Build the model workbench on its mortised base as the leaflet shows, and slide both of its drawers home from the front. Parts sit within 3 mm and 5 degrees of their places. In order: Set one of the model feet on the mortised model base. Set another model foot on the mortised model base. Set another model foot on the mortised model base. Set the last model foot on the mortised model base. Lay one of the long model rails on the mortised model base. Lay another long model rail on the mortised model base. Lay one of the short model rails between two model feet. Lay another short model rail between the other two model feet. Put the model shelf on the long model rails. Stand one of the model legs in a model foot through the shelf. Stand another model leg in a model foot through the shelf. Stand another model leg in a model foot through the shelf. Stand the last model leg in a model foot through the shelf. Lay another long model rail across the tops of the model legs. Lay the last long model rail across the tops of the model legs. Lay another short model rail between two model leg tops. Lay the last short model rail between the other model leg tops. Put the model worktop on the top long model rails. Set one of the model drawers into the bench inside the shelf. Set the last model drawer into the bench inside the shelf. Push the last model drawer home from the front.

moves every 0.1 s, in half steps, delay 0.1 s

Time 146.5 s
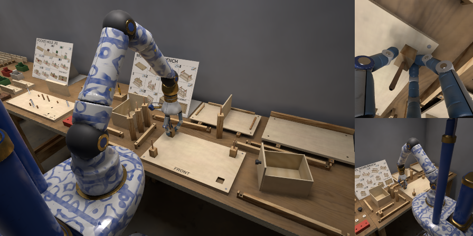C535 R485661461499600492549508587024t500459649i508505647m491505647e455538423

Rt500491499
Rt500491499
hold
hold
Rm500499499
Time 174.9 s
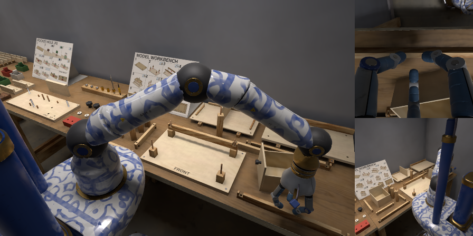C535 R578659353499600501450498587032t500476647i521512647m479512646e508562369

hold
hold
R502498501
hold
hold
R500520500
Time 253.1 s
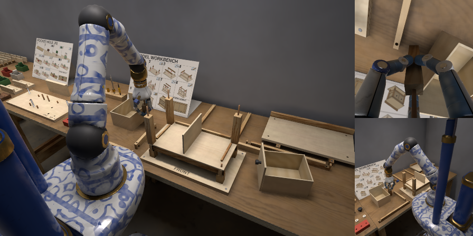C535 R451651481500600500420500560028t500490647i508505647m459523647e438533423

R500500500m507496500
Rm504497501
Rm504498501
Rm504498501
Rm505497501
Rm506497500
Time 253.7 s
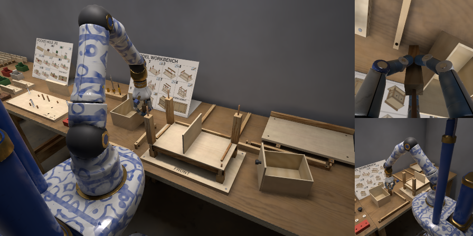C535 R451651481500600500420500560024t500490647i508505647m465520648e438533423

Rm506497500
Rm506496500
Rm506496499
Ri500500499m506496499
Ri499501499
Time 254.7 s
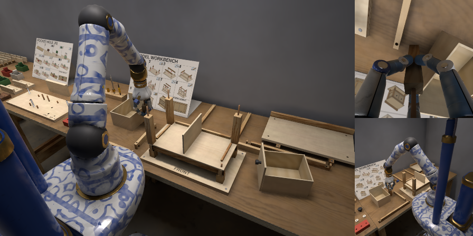C535 R451650481500600500420500560020t500490647i509506646m471517648e438532421

R510410488e490464450
R518390476500502500500
R529382464500504500500
R536382457499506502500
R538382453497506501500
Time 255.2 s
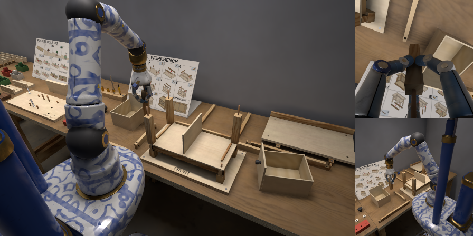C535 R456624475500600501421499561020t500491646i508506646m470517648e437522404

R538382453497506501500
R538384453498506499500
R538382453498506499500
R538384453497506501500
R538388453497506501500
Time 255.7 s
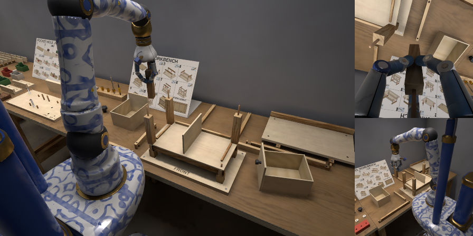C535 R465593463500600501424499565020t500491646i508506646m470517648e437516387

R546402444497508501500
R556420434497508501500
R567466420498510499500
R575508408498512499500
R576536404497512501500
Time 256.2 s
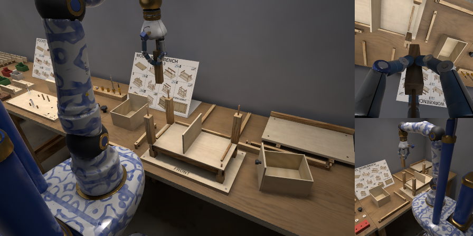C535 R480576446500600500430500571020t500491646i508506646m470517648e436515376

R576544404497512501500
R576548406498512499500
R576548406498512499500
R576548406498512499500
R576550406499512497500
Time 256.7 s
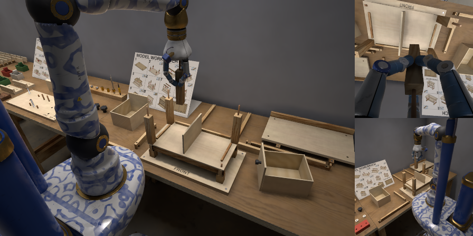C535 R500588422499600500438499578020t500491646i508506646m470517648e437515372

R575556408499512497500
R570564412498512499500
R566576419498510499500
R562584424499510497500
R560586427499510497500
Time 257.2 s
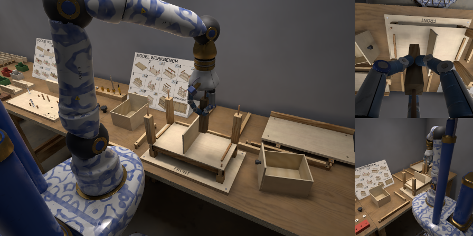C535 R518605399498600500446499584020t500491646i508506646m470517648e446516379

R555584431497508498500
R540568450497506498500e552520537
R525548469499504497500e536516526
R512524486
R506508494
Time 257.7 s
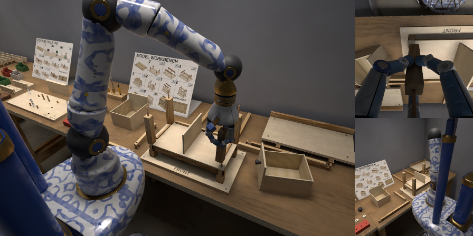C535 R529622386499600500451499587020t500491646i508506646m470517648e458521387

hold
hold
R500502500502494497500
R499504497503490495500
R499504497505492496500
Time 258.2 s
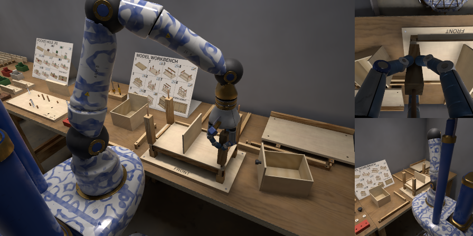C535 R529623386501600501449500586020t500491646i508506646m470517648e458520386

R500504500
R502504501
R500506500
R500506500
R500508500
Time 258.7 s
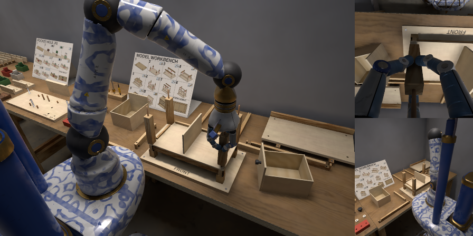C535 R529625386502600503447499585020t500491646i508506646m470517648e458520386

R500516500
R500520500
R500514500
hold
hold
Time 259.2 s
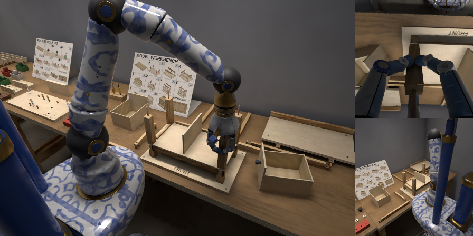C535 R529628386502600503447499585020t500491646i508506646m470517648e460521387

hold
Rt500499500i501498500m493504500
Rt500498501i501497501m493504501
Rt500497501i501496501m492505501
Rt500499500i500499500m493504500
R500500500i499501500
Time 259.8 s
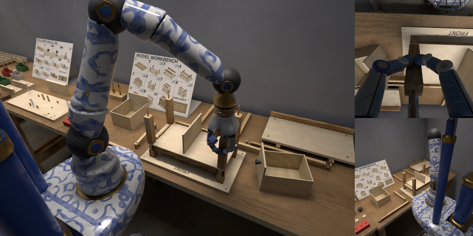C535 R529628386502600503447499585026t500489647i509503647m463521649e460521387

Rt500501500m498501500
Rt500501500
hold
Rm501500500
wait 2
R498490496
R497478493
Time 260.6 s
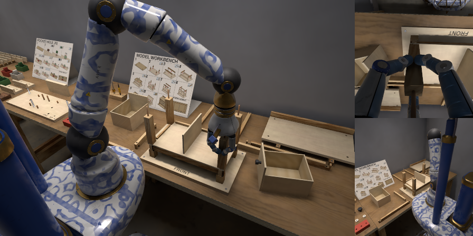C535 R529628386502600503447499585028t500490647i508505647m460523649e460521387

R496456495
R498440499m499500499
R500440500m498501499
R500454500m498501499
R503476499499500502500m499501499
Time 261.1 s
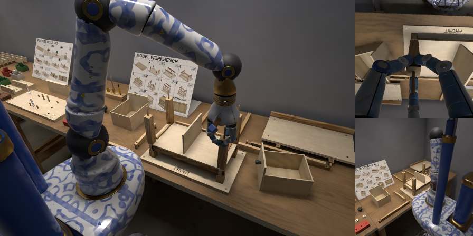C535 R528616385502600503447499585028t500490647i508505647m459523648e453518382

R500492500m500500499
Rm501500499
hold
R500494500t500489500i510506500m516491500
R502470501t500486500i512507500m519489500
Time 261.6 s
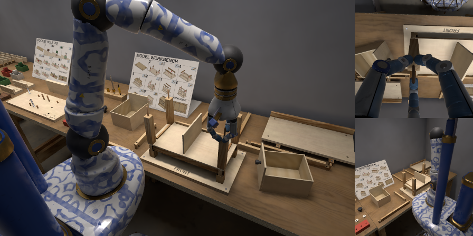C535 R528614385501600502447499585028t500490647i509505647m460523647e453518382

R499444502
R487432508i506504500m509495499
R473434523
R444456549
R418480570
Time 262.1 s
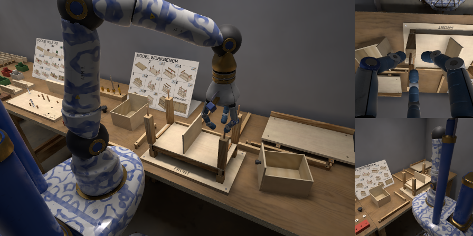C535 R525599388502600502447499585032t500476647i520512647m479512647e444516375

R404492583
R401496585499502502500
R399498587
R399498587
R399498587
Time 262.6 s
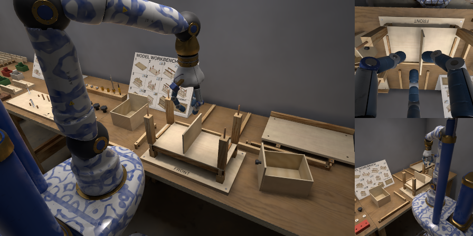C535 R499597409503600501447501585032t500476647i521512647m479512647e432515364

R398498586
R397498588499500504500
R398498586
R398500579502502504500
R398504567502502504500
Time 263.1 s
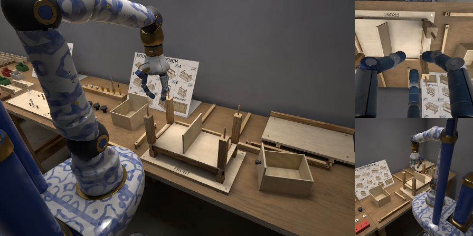C535 R473597431502600500448501585032t500476647i521512647m479512647e431515364

R399522548
R403544532
R406570519
R408588516
R411596515
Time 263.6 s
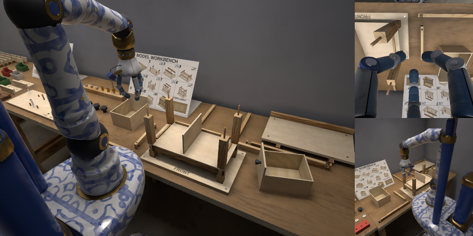C535 R447608440502600500448501586032t500476647i521512647m479512647e431514368

R411598515501502503500
R411600515
R411600515
R411598515
R411598515
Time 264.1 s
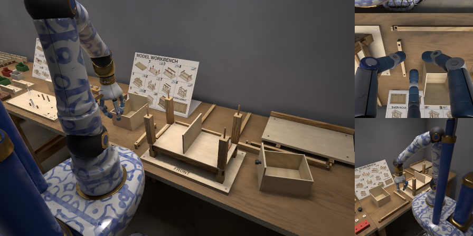C535 R425633444502600499449501586032t500476647i521512647m479512647e431516387

R414600515501500503500
R422598513
R447586508
R476568503
R496540499
